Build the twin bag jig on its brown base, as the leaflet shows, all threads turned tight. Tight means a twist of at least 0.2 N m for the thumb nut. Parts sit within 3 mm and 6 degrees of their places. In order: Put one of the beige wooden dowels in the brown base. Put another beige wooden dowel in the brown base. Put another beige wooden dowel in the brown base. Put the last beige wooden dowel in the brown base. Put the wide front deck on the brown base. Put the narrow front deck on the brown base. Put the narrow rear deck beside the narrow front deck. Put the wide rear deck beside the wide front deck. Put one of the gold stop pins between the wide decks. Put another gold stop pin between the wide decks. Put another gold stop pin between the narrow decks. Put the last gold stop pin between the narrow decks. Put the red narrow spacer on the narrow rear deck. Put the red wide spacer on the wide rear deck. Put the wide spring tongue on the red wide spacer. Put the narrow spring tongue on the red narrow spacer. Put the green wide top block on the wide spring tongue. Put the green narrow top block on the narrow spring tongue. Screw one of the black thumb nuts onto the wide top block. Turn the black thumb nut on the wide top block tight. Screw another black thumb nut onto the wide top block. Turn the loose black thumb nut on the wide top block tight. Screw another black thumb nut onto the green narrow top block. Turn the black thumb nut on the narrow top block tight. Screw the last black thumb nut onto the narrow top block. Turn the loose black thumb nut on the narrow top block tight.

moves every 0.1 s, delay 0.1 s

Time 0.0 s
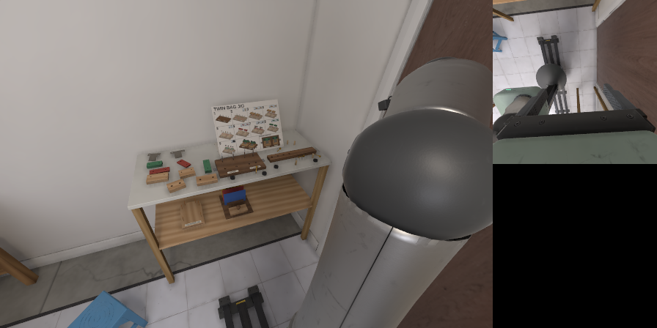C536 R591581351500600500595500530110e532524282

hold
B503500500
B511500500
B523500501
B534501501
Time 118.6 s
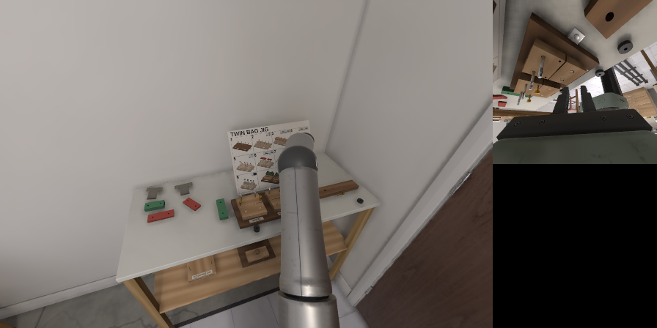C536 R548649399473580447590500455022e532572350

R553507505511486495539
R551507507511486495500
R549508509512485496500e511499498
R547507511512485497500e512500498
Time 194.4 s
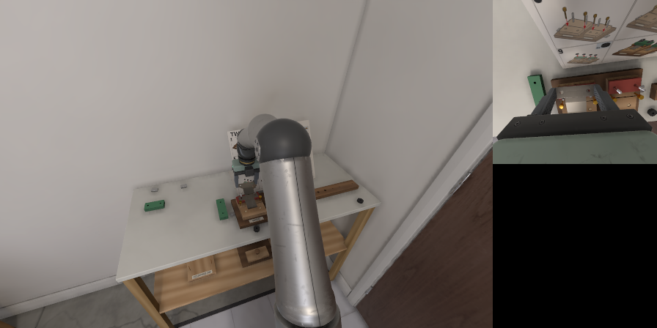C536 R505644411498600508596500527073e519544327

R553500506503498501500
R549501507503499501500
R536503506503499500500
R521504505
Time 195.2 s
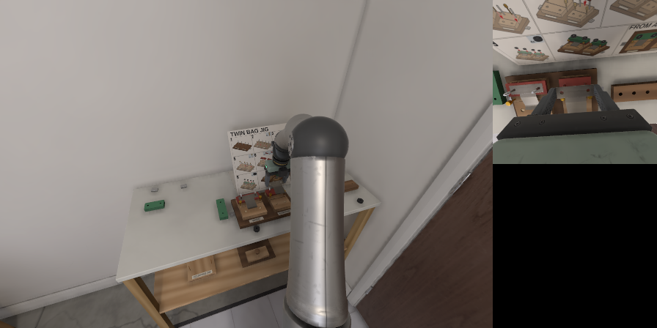C536 R531645415496599514596500529073e530544327

R500501500
R500502500
R500503500
R500503500
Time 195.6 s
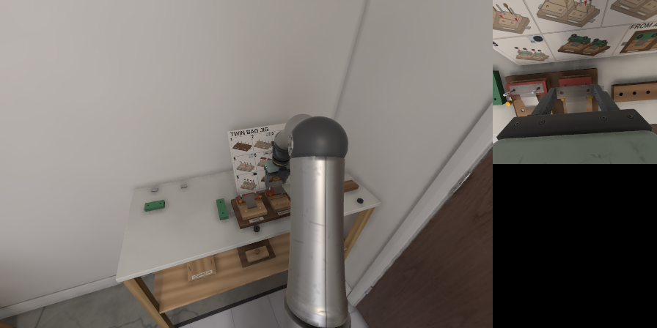C536 R531646415496599514596500529073e530544327

R500504500
R500505500
R500506500
R500506500
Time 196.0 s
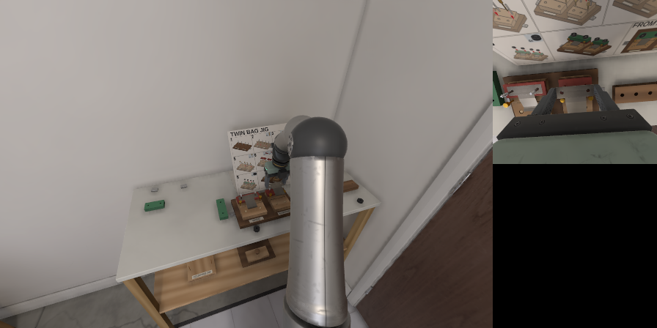C536 R531648415496599514596500529073e530545328

R500505500
R500505500
R500506500
R500506500
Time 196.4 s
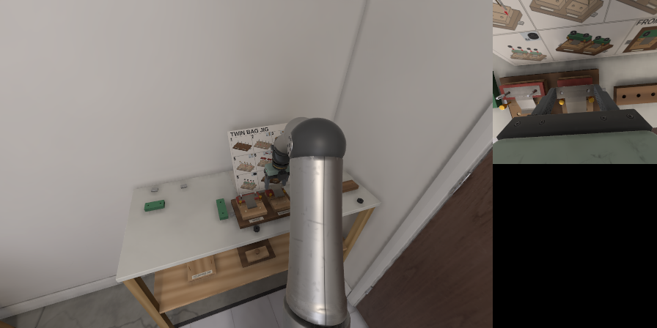C536 R531650415496599514596500529073e530546329

R500505500
R500505500
R500505500
R500505500
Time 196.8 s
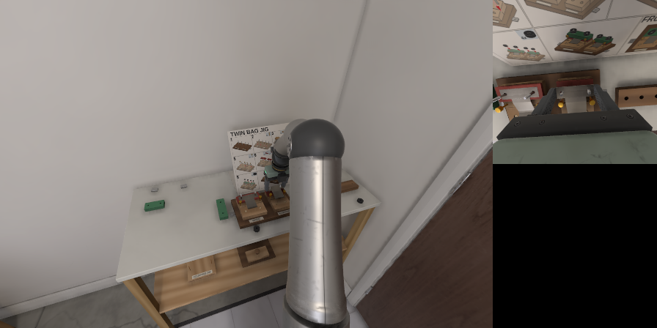C536 R531653415496599514596500529073e530547330

R500505500
R500505500
R500506500
R500506500
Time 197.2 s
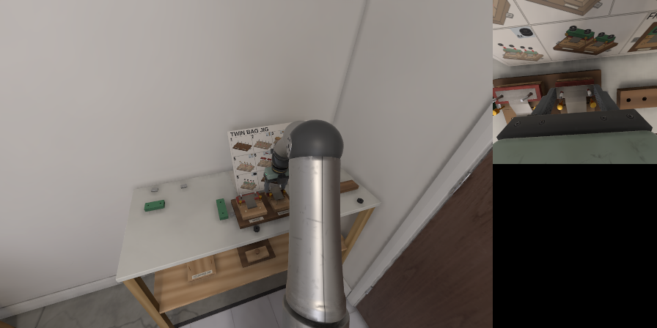C536 R531655415496599514596500529073e530548331

R500505500
R500504500
R500500500
hold
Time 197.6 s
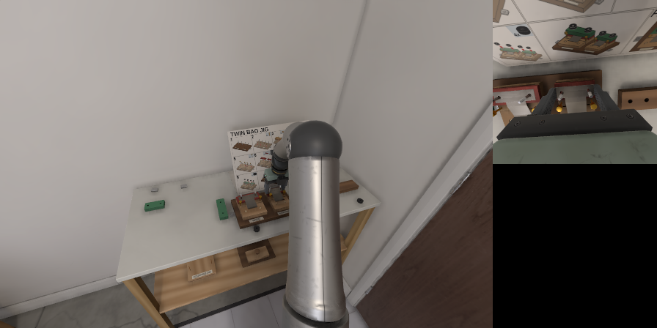C536 R531656415496599514596500529073e530548331

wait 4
R500500500500500500511
hold
hold
hold
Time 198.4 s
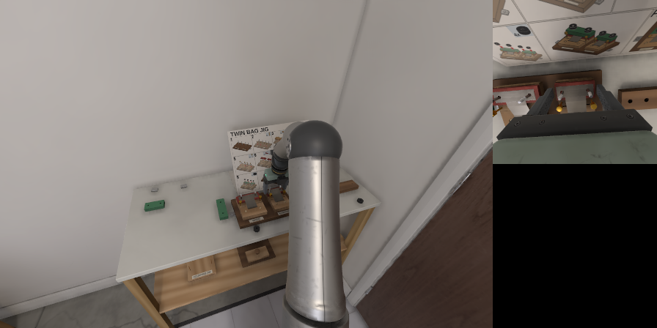C536 R531656415496599514596500529084e530548331

hold
R500495500
R500488500
R498479499
R495471499
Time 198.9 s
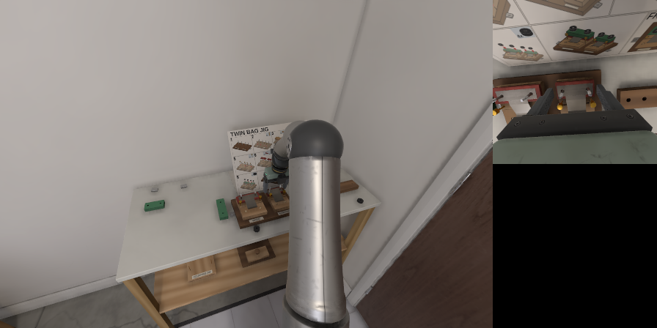C536 R531651414496599514596500529084e530546329

R483469497
R469474494499501500500
R458484491
R452493490499501499468
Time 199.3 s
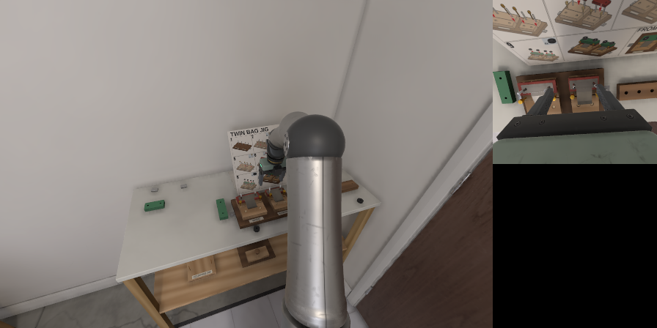C536 R519640412496599513596500528084e524541323

R449499488498501499500
R449500486498501500500
R450501485497501500500
R450502484497501499500
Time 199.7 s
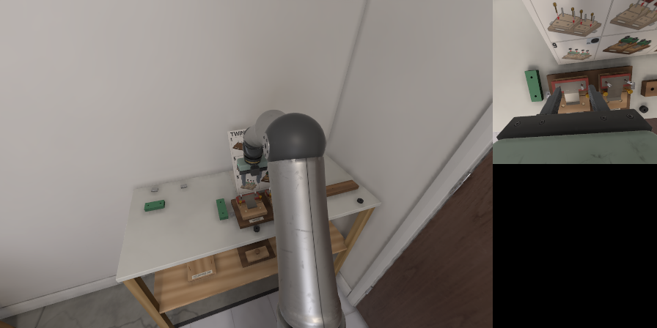C536 R496639406497599510596500527052e515540321

R452506483497501499500
R454510481496500499500
R463521484495500499500
R474534487495501499500
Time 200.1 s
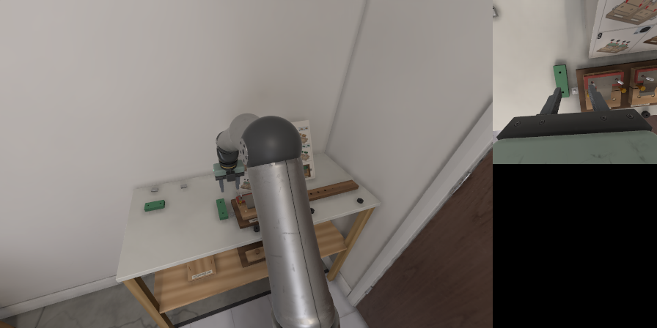C536 R476645399499600504597500526052e506543322

R486536492
R495530497498500500500
R500518499
R501507500
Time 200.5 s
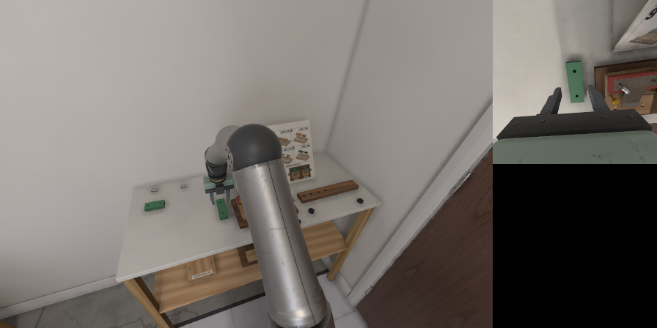C536 R472657396500600500597500525052e502548327

hold
hold
R500505500
R501511500
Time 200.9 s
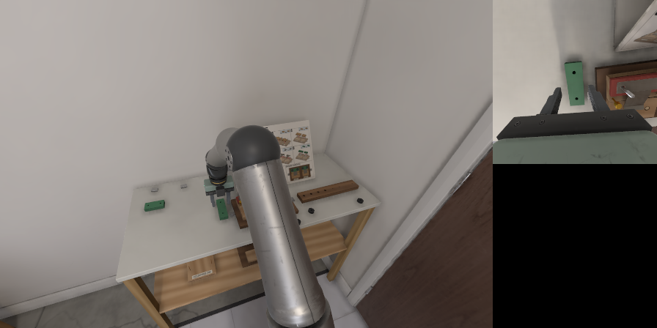C536 R473658396500600501597500525052e502549328

R501516500
R501518500
R500515500
R500509500
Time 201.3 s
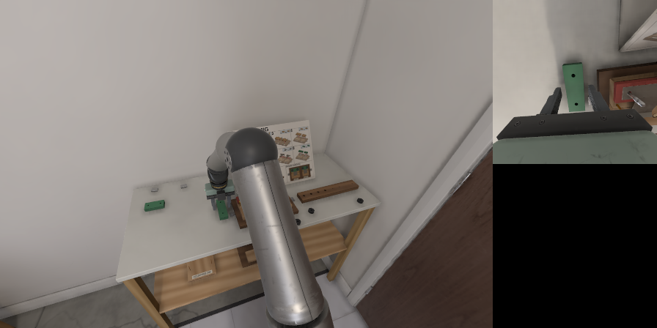C536 R473666396500600500597500525052e501551330

hold
hold
R500500499500500500472
hold
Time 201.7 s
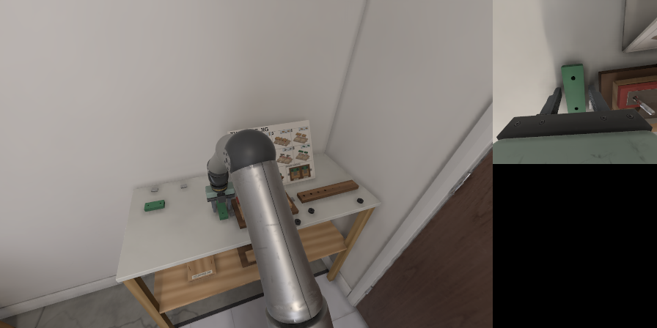C536 R473667396500600500597500525041e501552331

R500500500
hold
hold
hold
R500492500
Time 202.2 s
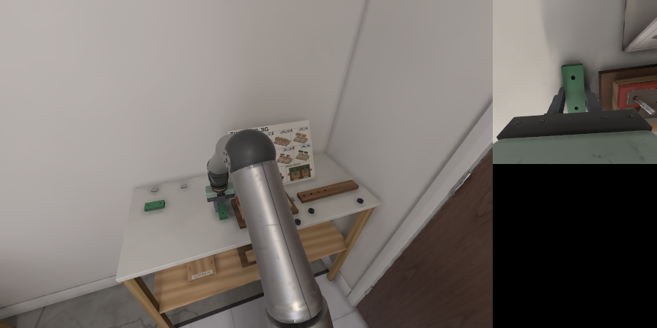C536 R473667396500600500597500525035e501552331

R501482500500502500500
R504469501500507500500
R508460503500512500500
R513461504500519500500
